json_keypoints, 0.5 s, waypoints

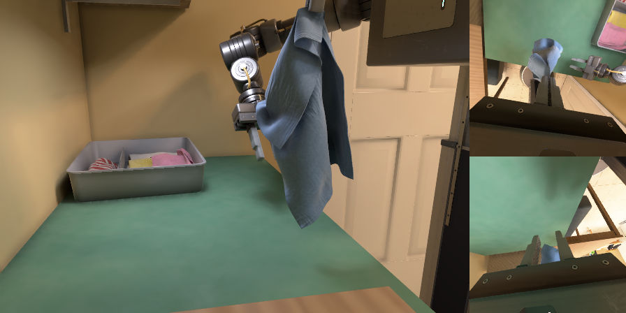R 424 -36 129, -12 60 -79, -98 -19 0, 31. L 414 163 401, 5 -17 -98, 7 -98 18, 3. Base. Camera 617 674 301, -16 -96 -24, -99 16 0
{"right": {"points": [438.2, -108.1, 223.4, 449.2, -30.7, 128.9, 399.1, -40.5, 128.8]}, "left": {"points": [407.8, 184.1, 519.3, 414.7, 152.3, 403.3, 413.1, 174.7, 399.3]}, "base": [0.0, 0.0, 0.000]}

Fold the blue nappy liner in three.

{"right": {"points": [438.3, -107.4, 224.0, 449.2, -30.7, 128.9, 399.1, -40.5, 128.9]}, "left": {"points": [407.8, 184.1, 519.4, 414.7, 150.9, 403.6, 413.0, 175.9, 399.1]}}
